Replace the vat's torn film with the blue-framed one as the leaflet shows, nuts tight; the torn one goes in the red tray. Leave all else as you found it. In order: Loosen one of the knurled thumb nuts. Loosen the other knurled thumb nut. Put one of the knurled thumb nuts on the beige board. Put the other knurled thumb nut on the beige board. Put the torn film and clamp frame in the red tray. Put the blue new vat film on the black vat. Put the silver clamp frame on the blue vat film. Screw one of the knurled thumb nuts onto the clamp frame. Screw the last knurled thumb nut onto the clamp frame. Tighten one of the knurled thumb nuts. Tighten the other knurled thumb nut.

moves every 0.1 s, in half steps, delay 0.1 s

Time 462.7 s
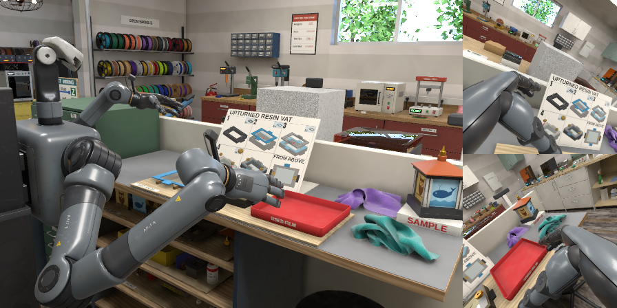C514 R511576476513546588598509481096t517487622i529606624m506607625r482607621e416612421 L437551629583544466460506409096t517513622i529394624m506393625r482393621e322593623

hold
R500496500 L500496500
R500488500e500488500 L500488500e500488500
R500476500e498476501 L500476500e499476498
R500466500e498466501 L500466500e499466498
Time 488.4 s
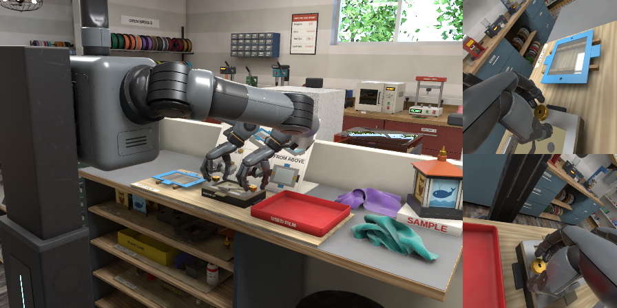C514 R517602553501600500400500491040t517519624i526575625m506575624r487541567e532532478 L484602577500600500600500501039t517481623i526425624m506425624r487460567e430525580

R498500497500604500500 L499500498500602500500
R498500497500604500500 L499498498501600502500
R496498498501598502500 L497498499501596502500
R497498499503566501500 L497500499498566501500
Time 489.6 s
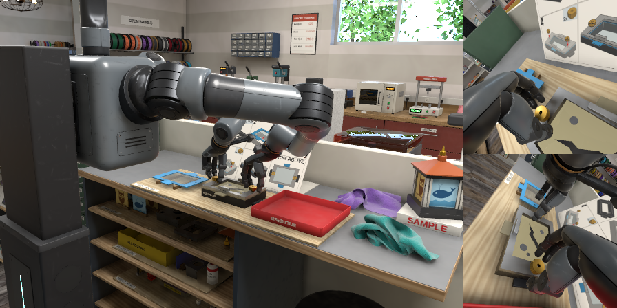C514 R516602553500600500445500584040t517519624i526575625m506575624r487541567e536525452 L484602577500600500548500412040t517481623i526425624m506425624r487460567e426511584

L500500500
hold
hold
Rt500506499i500496500m500496500 Lt500496500i500504500m500504500
R499500498500498500500t500511499i499490500m500490500 L500500500501498497500t500490500i499509500m500510500
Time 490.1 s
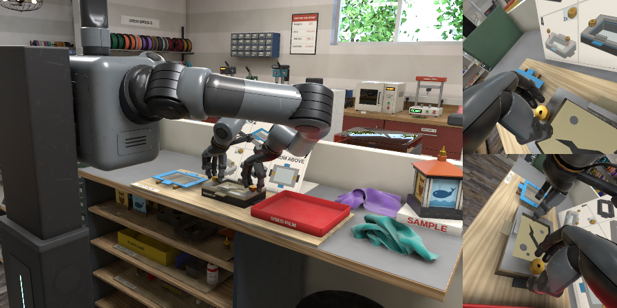C514 R516602553500600500445500584040t517519624i526575625m506575624r487541567e536525452 L484602577500600500548500413040t517481623i526425624m506425624r487460567e426511584

R500500500500494500500t500512500i499488500m500488500 L502500499501494497500t500489500i499511500m500512500
R500500500500490500500t500501500i500497500m500498500 L499500498500490500500m500507500
R500500500500480500500t501502499i500499499m500500499r500500499 L500500500500480500500t501497499i500501499m500501499r500500499
R502500499500464500500t501507498i500498499m500499499r500500497 L502500499500464500500t501493498i500502499m500502498r500500497
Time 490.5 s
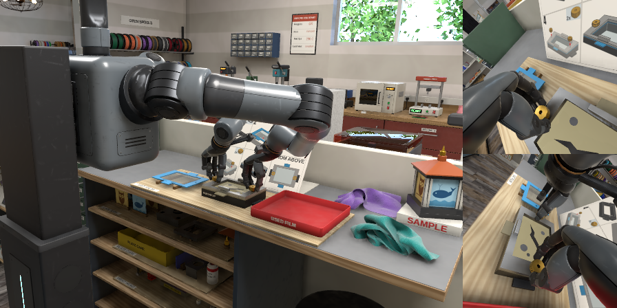C514 R516602553500600500442500581021t517529624i525567625m506566625r487541567e536526453 L484602577500600501552500415021t517472624i525434625m506436625r487460567e427511584

R503500501500434500500t501511497i500495498m500496498 L500500500500434500500t502489497i500504499m500504498
R501500502500408500500r500500497 L501500502500406500500t501490497r500500497
R500500504500396500500t500509498i499493499m500494499r500500497 L502500503499396498500t501490498i500506499m500506499r500500497
R500500504500392500500m500494499r500500497 L499500503499394498500m500506498r500500497
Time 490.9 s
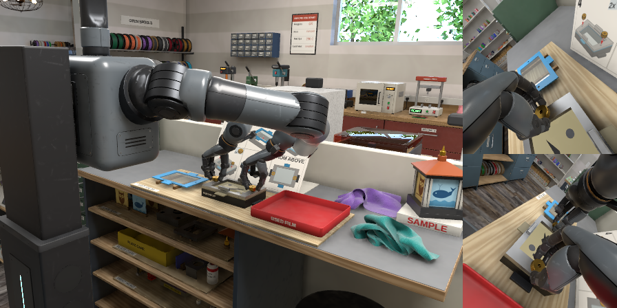C514 R517602553500600500407500536019t517531622i525567624m506567624r487541564e534532467 L484602577500600501591500458019t516470623i525434624m506435624r487460563e430521581

R499500503502392499500r500500497 L499500503499392498500r500500497
R499500503502392499500r500500497 L499500503499392498500t502489497r500500497
R499500503500392500500 L499502503500394500500
R497502502499390498500r500501497 L498502504500392500500r500499498
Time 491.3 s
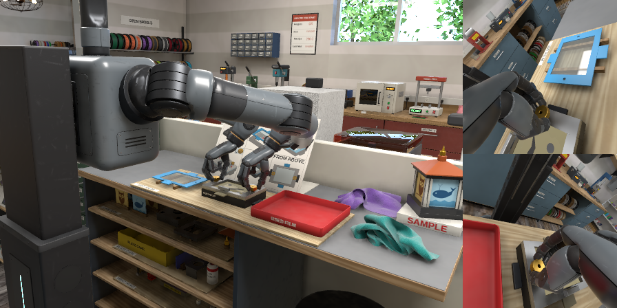C514 R517602553499600501406500466019t517530623i525566625m506566624r487541560e530533483 L484602577501600500596499528019t516471623i525435624m506436624r487460560e428528581

R497502502501392497500 L497502502499392498500
R497500502501392497500 L497502502501394497500
R496500500501392497500t501510497m500496498r500501499 L496502500501392497500r500499499
R497502499502392499500 L496502500499392498500
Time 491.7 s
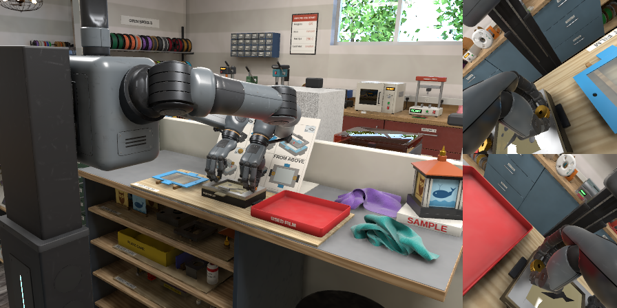C514 R516601554499600500472500404019t517530623i525566625m506565624r487542557e523527499 L484602578500600501535499594019t516471623i525435624m506436624r487459558e411535591

R497502499502390499500e497454511 L496502500499392498500
R498500497502390499500 L496502500499392498500
R498500497502392499500 L496502500501394497500
R498502497502394499500 L497502499501394497500
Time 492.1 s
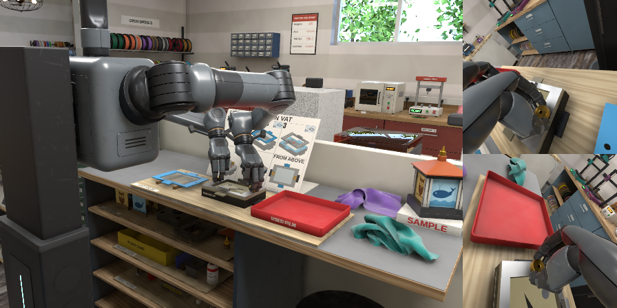C514 R516601554499600500542501409019t518530623i525566625m506565624r486543557e523519500 L483602578500600500463500593019t516470623i525434624m506436624r487458557e394536597

R500502496502404499500 L496502498501404497500e436458513
R501502497500414500500 L498502497502414499500e470424512
R501502497500430500500 L499502498502432499500e499406510
R501502497500462500500 L497502499501466497500
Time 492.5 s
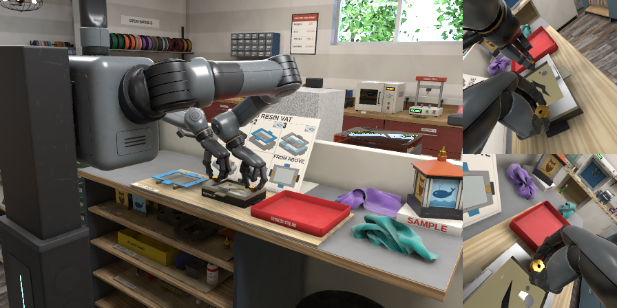C514 R516601554500600500592500461019t518530623i525566625m506565624r486543557e526510496 L483602578499600500410499544019t517470623i525434624m506436624r487458557e381526601

Rt499511497m500497499 L497500499499492498500
hold
hold
R502502496503502501500t500506498i500497499m500498499 L499504498501504502500t501494498i500504499m500503499
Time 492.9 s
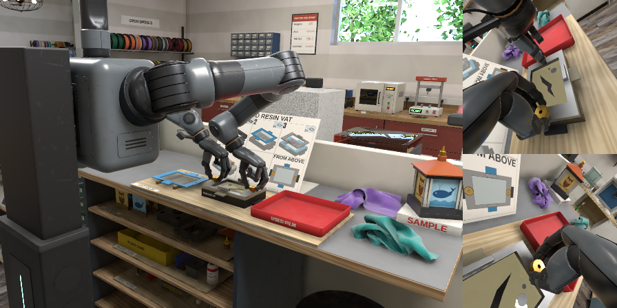C514 R515601554500600499597499477019t517530623i525565625m506565624r486543557e527509494 L483602578501600500404501529019t517470623i525434625m506436624r487458557e382519601

R504504495504508502500t501501500i500499500m500499500 L501504497501508502500t500499500i500501500m500501500
R502504496503522501500t501499500i500501500m500501500 L499504498501520502500t500501500i500499500m500499500
R501502497500538500500t500499500i500502500m500502500 L499504498501538502500t500501500i500498500m500498500
R502502499500564500500t500499500i500503500m500503500 L499504498499564503500t500502500i500498500m500498500
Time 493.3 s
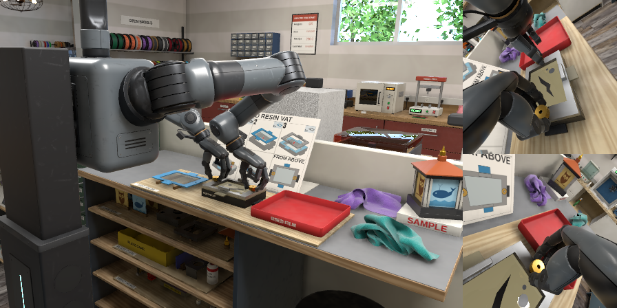C514 R516601554500600501595501469021t518528623i525566625m506565624r486543557e527510494 L483602578500600500407500536021t517471623i525433625m506435624r487458557e382522601

R501502502500586500500t500499500i500503500m500503500 L500502500498588501500t500503500i500498500m500497500
R502500503498600501500t500494500i501506500m500506500r500499503 L503500501500602500500t500507500i501494500m500493500r500501503
R504500502498606501500t500493500m500506501r500498506 L504500500500608500500t500507500i500495500m500493500r500501505
R503502501498606501500i500504500r500498506 L504500500500608500500r500502506
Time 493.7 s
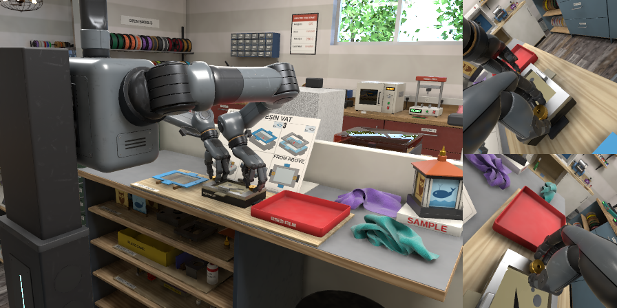C514 R516602554500600501552501415031t517524623i526571625m506571624r487542558e524520500 L483602578500600500453499588031t517476623i526428625m506429624r487459559e395533598

R502502499498608501500r500499506 L503498498500610500500m500499500r500501505
R502500499498606501500r500500504 L500498500501608502500r500500504
R502498499500606500500r500500503 L500498500501608502500r500500503
R503500498499606498500 L502498499503608501500
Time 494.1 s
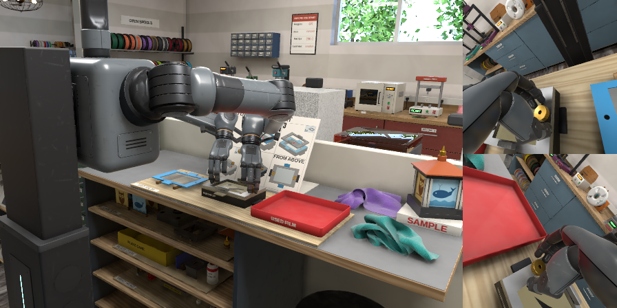C514 R516602554499600501482500402037t517520623i526574625m506573625r487540565e524527499 L484602578500600499524501597037t516480623i526426625m506426624r487460565e411534592

R503500498498606501500 L503498498503608501500
R502500496498608501500e528514436 L502498499503610501500
R502500496500608500500 L502500499503610501500
R499498498500610500500 L499500498503610501500
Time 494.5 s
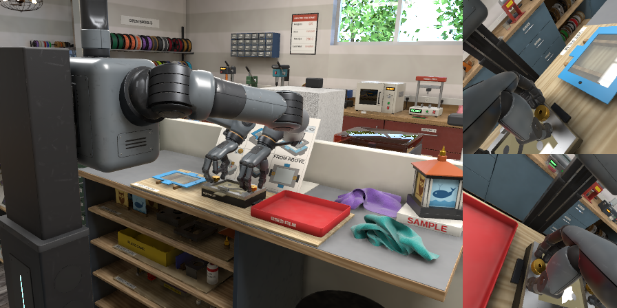C514 R517602553500600500416500446038t517519623i526574625m506573625r487540566e528532489 L484602577500600499588501548037t516480623i526426625m506426624r487460566e427529582

R498498497500608500500 L499500498503610501500
R499498498500608500500 L500498500502610499500
R499500498500608500500 L498498501502608499500
R498500497502608499500 L497498499500608500500
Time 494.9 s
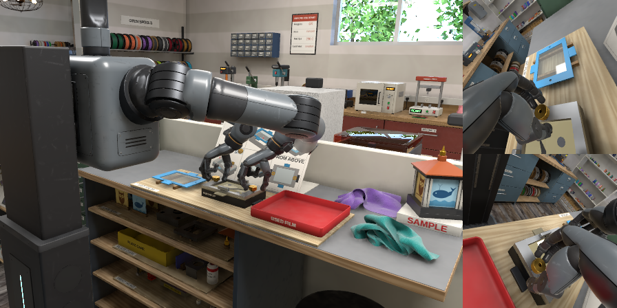C514 R517602553500600499407500536038t517519623i526574625m506573625r487540566e535532463 L484602577500600500591500458037t516480623i526426625m506426624r487460566e430517581

R495498496502606499500 L497500499500606500500
R495496498503570501500 L497500499501572502500
R496496500503528501500 L499498498501528502500
L501500502500504500500
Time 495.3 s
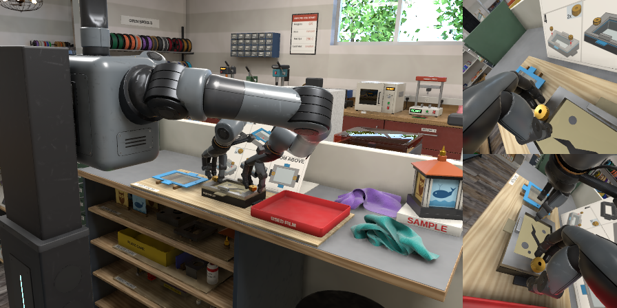C514 R517602552499600500444500583038t517519623i526574625m506573625r487540566e535527452 L483602576499600500549501413037t516480623i526426625m506426624r487460566e427510583

hold
Rt499501500i500499500m500498500 Li500502500m500501501
R498500501502498499500t499507500i499493500m500493500 L500498500499498498500t500494501i499508500m500507501
R497500502501496497500t500511500i499488500m500488500 L501498502t500489501i499512500m500512500
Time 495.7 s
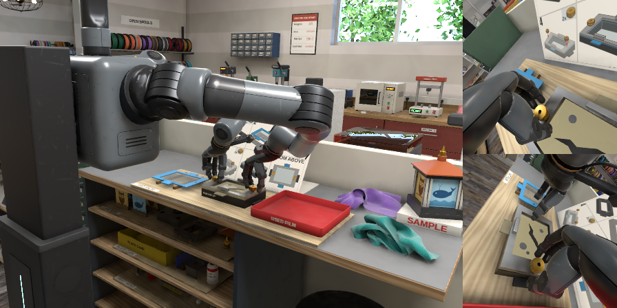C514 R517602553499600500446499584037t517520623i526574625m506573625r487540566e535526452 L484602577499600500548501412037t516480623i526426625m506426625r487460566e427509583

R497500502499494498500t500511500i499489500m500493500 L502500503499494498500t500489500i499508500m500508499
R499500503500492500500t500503500i500501500m500495500 L501500502500490500500t500495500i499506500m500506500
R500502500500482500500t500499500i500497499m500498499 L502500499500482500500t501498499i500502499m500502499
R502502499500468500500t501504499i500495499m500497499r500500499 L502500499500470500500t502493498i500504499m500504499r500500499
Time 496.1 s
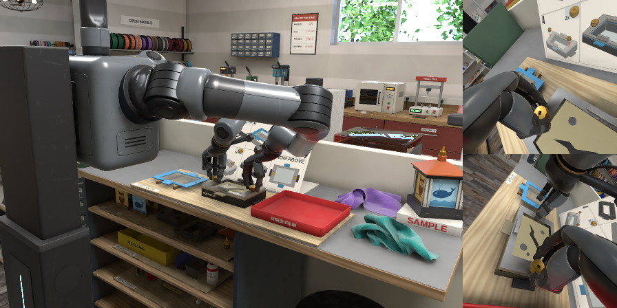C514 R516602553500600501443500582021t517528624i525566625m506564625r487540566e535527453 L484602577500600500551500414021t516472624i525435625m506435625r487460566e427510583

R503500501500440500500t501508497i499492498m500496498r500500497 L502502499500440500500t502488496i500506498m500506497r500500497
R501500502500412500500t501506499i499494499 L502500499500410500500m500507497
R501500502502398499500t500506498i499493498r500500497 L503500501500398500500t501489497i499507498m500508497r500500497
R501500502502390499500t500507498m500496498r500500497 L501500502500392500500r500500497
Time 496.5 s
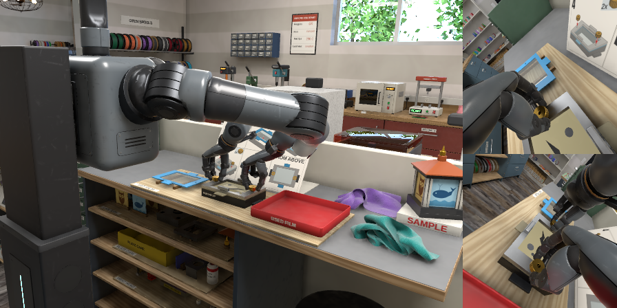C514 R516602553500600500413500550018t517529623i525566625m506563624r487540564e535532461 L484602577500600500583500445018t517470623i525436625m506435625r487460564e430516581

R501500502501390497500t500509498i499492498 L500500500499390498500r500500497
R501500502501392497500t501510498i499492498m500495499r500500497 L502500499499392498500r500500497
R501500502501392497500 L502500499499392498500
R501500502501392497500i499491498r500501497 L500500500500392500500r500499497
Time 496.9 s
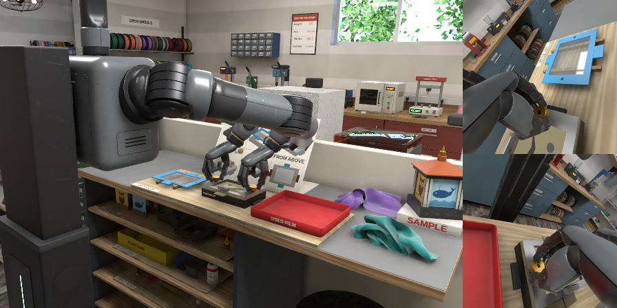C514 R516602554500600501405500469018t517530623i525565625m506562624r487540561e531533482 L484602578500600500597500525018t517470623i525436625m506435625r487460560e429527580

R501500502501390497500t500509497m500496498 L501500502500392500500
R501502502501390497500 L503502501499392498500
R501502502501390497500r500501499e480462541 L503502501499390498500t500489497r500499499
R501500502501390497500 L501502502501390497500
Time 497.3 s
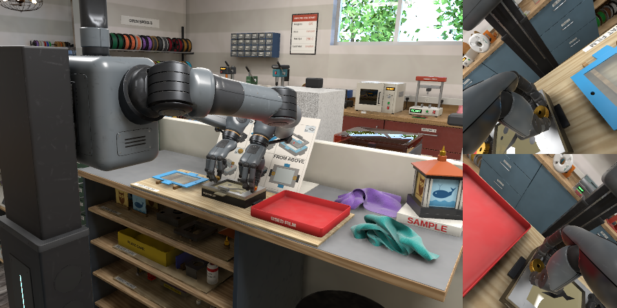C514 R516602554499600501458501409018t517529623i525565625m506562624r487541558e524529497 L484602578500600500548500588018t517470623i525436625m506435625r487459558e418533588

R501500502501390497500 L501502502501392497500
R501500502502390499500 L501502502499392498500
R501500502502392499500 L501502502499392498500
R501500502502390499500 L501502502502390499500e413470522
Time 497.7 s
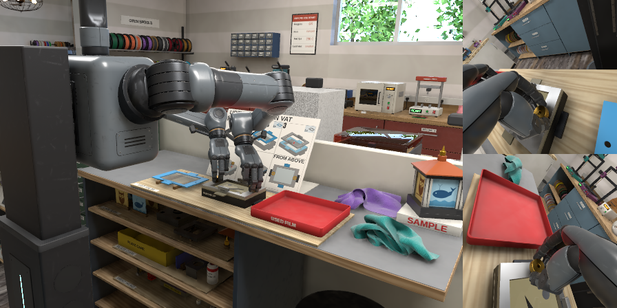C514 R516602554500600500548500412018t517529623i525565625m506562624r487542557e524518500 L483602578499600499458500591018t517470623i525436625m506435625r487458557e391534598

R501500502503398501500 L501502502502400499500
R501500502503410501500 L501502502501410497500e467424512
R499500503503426501500 L501502502501426497500e500400509
R499500503501458502500 L499500503501460497500
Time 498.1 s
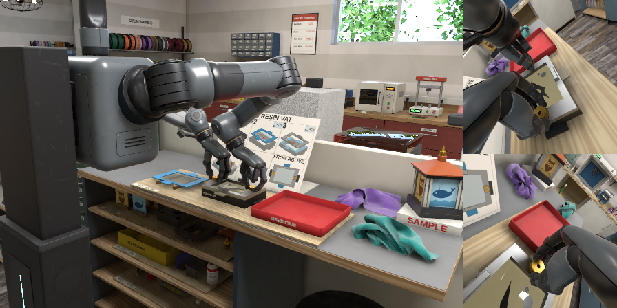C514 R516602553501600500592499461018t516529623i525565625m506562624r487542557e526511496 L483602577499600500411500545018t517471623i525437625m506436625r487458557e383524601

hold
Rt501509498i499493498m500497499r500501499
Rt501507499i500494498m500498499
Rt501505499i500496499m500499500 L498502505t500492498i500504499m500505498r500499500
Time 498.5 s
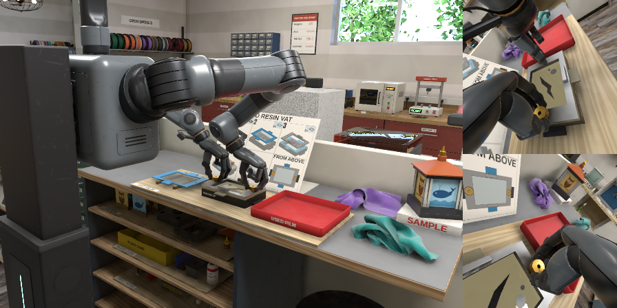C514 R516602554500600500598500479018t516529623i525564625m506562624r486542557e527508494 L483602577501600499404501528018t516471623i525437625m506436625r487458557e384516601

R499500503500504500500t500501500i500499500m500499500r500499501 L498502505503504501500t500498500i500501500m500501500r500499500
R498500504500512500500t500499500i500501500m500501500 L497502506503512501500t500501500i500499500m500499500r500501500
R498502504500524500500t500499500i500501500 L498502508501524502500t500502500i500499500m500499500r500501500
R498502505500542500500t500498500i500502500m500502500 L499504507501544502500t500502500i500498500m500498500
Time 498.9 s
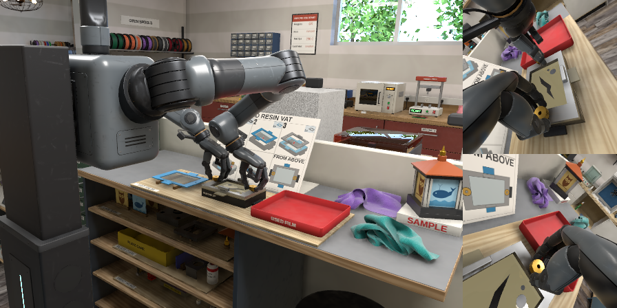C514 R516601554500600500597500475020t516528623i525566625m506563625r487542557e527509494 L483602577500600500405500532020t517472624i525436625m506435625r486457557e384517601

R500502504500570500500t500497500i500502500m500502500 L498504505503572501500t500502500i500499500m500498500
R499502503500594500500t500493500i501508500m500508500r500499502 L499504503500596500500t500506500i501493499m500493500r500500502
R501502502498606501500t501494500m500509499r500499505 L500502500498606501500t500506500i501492499m500493500r500501505
R503500501498608501500m500508499r500499505 L500500500500610500500t500505500r500502506
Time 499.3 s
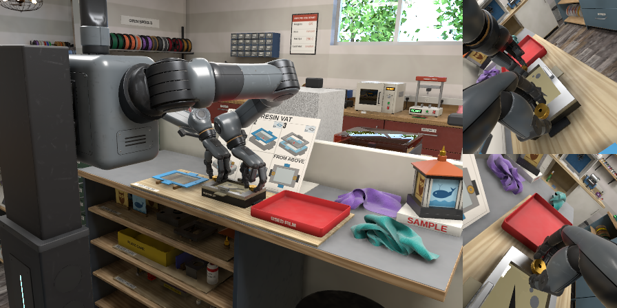C514 R516602554500600501572500431028t516524623i526569625m506568625r487542558e524515499 L483602579500600501432499573028t517475623i526430625m506432625r487458557e388528600

R502500499498606501500i500501499m500503500r500499506 L503498498500610500500i500498500r500501506
R502500499500606500500 L502498496501608502500r500500505
R503500498500608500500m500499501r500500503 L503498498501610502500i500502500
R505500497498608501500m500499500r500500502 L503500498504610502500
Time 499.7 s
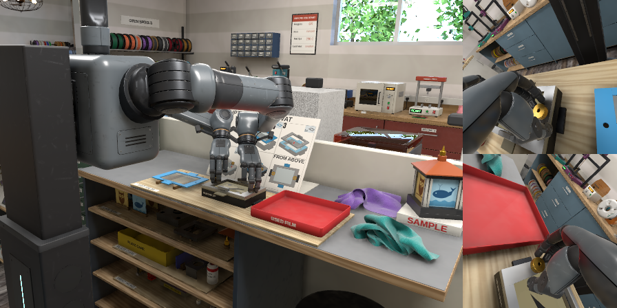C514 R516602555500600500497500400038t517520623i526574624m506575624r487540565e523525501 L484602579501600499509500600038t517480623i526425625m506426625r487460565e408532594

R503500498498610501500 L502498499504610502500
R502500499499608498500 L500498500503610501500
R501500497499606498500 L501498497503610501500
R501500497500608500500 L501498497503610501500
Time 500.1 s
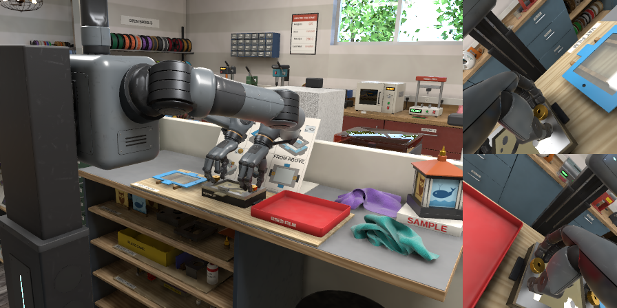C514 R517602554500600500424500435038t517520623i526574624m506574624r487540567e526532492 L484602578501600499579500561037t517480623i526426624m506426625r487459566e425529583

R501498497500610500500e534502402 L500500500503610501500
R500498496500608500500 L500500500503610501500
R498500497502610499500 L499498498503610501500
R498500497502608499500 L497498499503608501500
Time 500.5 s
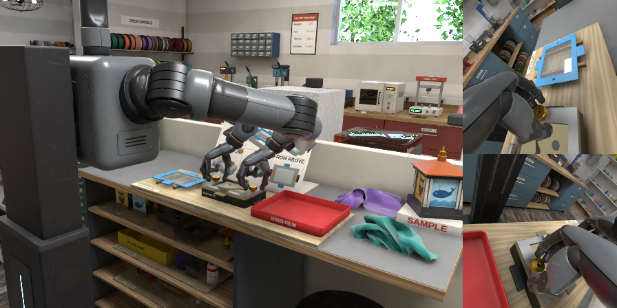C514 R517602554500600499403501522038t517520623i526574624m506574624r487540567e534533467 L484602578500600499596500471037t517480623i526426624m506426625r487459566e431518580

R498498497502608499500 L497500499501608502500
R496498498502596499500 L497498499500598500500
R495498498503556501500 L497498499500558500500
R496498500503518501500
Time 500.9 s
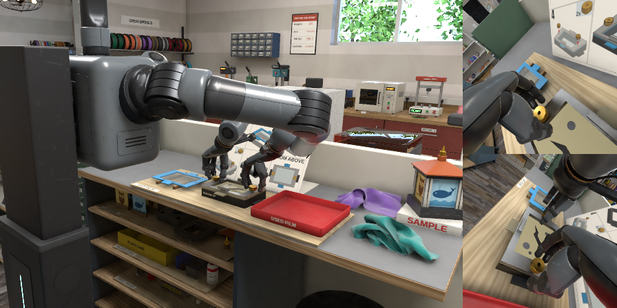C514 R517602553500600499440501580038t517520623i526574624m506574624r487540567e535528454 L484602577500600500554500416037t517480623i526426624m506426625r487459566e428509582

hold
hold
L502500499500500500500
hold
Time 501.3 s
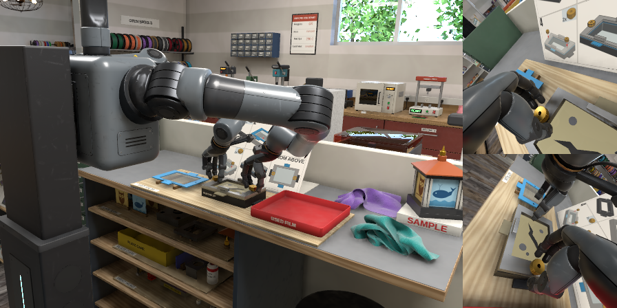C514 R516602553500600500447500585038t517520623i526574624m506574624r487540567e535526452 L484602578500600500548500412037t517480623i526426624m506426625r487459566e428508582

R497498499
R497498499
hold
R500500500
